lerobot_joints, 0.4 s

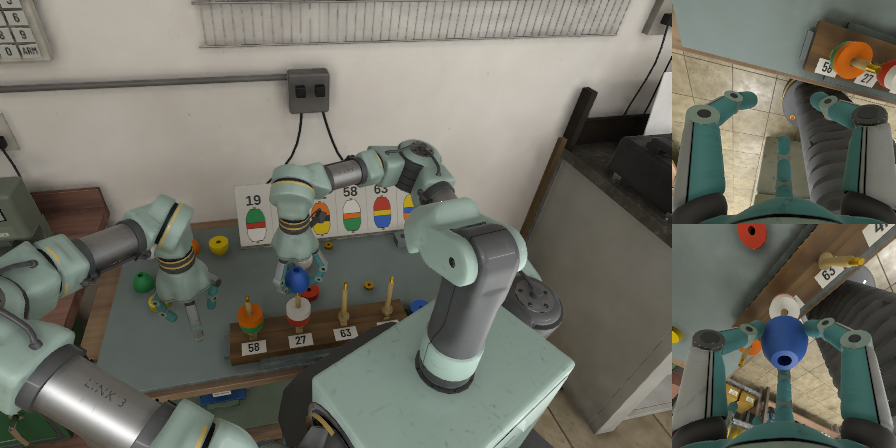R joints 99 21 -85 108 -118 116 59, 429 -42 223, 0 0 -100, -99 16 0, 48, tips 0 -32 146, 28 16 146, -28 16 146. L joints 122 36 -118 111 -94 89 -31, 452 178 228, 0 0 -100, 33 -94 0, 69, tips 0 42 146, 37 -21 146, -37 -21 146. Torso joints 289. Base. Camera -112 277 890, 61 -48 -63, -59 -80 3
{"right_j1.pos": 99.3, "right_j2.pos": 20.8, "right_j3.pos": -85.3, "right_j4.pos": 108.4, "right_j5.pos": -118.3, "right_j6.pos": 116.3, "right_j7.pos": 58.9, "right_grip.pos": 34, "right_thumb_x.pos": 0.0, "right_thumb_y.pos": -31.6, "right_thumb_z.pos": 145.7, "right_index_x.pos": 28.1, "right_index_y.pos": 16.2, "right_index_z.pos": 145.7, "right_middle_x.pos": -27.7, "right_middle_y.pos": 16.2, "right_middle_z.pos": 145.9, "left_j1.pos": 122.4, "left_j2.pos": 36.5, "left_j3.pos": -117.8, "left_j4.pos": 111.2, "left_j5.pos": -94.5, "left_j6.pos": 89.3, "left_j7.pos": -31.4, "left_grip.pos": 48, "left_thumb_x.pos": 0.0, "left_thumb_y.pos": 42.1, "left_thumb_z.pos": 146.2, "left_index_x.pos": 36.7, "left_index_y.pos": -21.0, "left_index_z.pos": 146.5, "left_middle_x.pos": -36.8, "left_middle_y.pos": -21.4, "left_middle_z.pos": 146.1, "t1.pos": 289.3, "forward.pos": 0.0, "left.pos": 0.0, "turn_left.pos": 0.0}

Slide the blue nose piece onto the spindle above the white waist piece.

{"right_j1.pos": 98.5, "right_j2.pos": 21.1, "right_j3.pos": -85.6, "right_j4.pos": 108.9, "right_j5.pos": -118.8, "right_j6.pos": 115.8, "right_j7.pos": 59.2, "right_grip.pos": 23, "right_thumb_x.pos": 0.0, "right_thumb_y.pos": -10.4, "right_thumb_z.pos": 137.5, "right_index_x.pos": 1.1, "right_index_y.pos": 1.1, "right_index_z.pos": 131.7, "right_middle_x.pos": -0.7, "right_middle_y.pos": 0.2, "right_middle_z.pos": 131.9, "left_j1.pos": 122.4, "left_j2.pos": 36.3, "left_j3.pos": -117.7, "left_j4.pos": 111.1, "left_j5.pos": -94.4, "left_j6.pos": 89.4, "left_j7.pos": -31.2, "left_grip.pos": 48, "left_thumb_x.pos": 0.0, "left_thumb_y.pos": 41.8, "left_thumb_z.pos": 146.1, "left_index_x.pos": 36.4, "left_index_y.pos": -21.3, "left_index_z.pos": 146.4, "left_middle_x.pos": -36.5, "left_middle_y.pos": -21.2, "left_middle_z.pos": 146.1, "t1.pos": 289.3, "forward.pos": 0.0, "left.pos": -0.1, "turn_left.pos": 0.0}
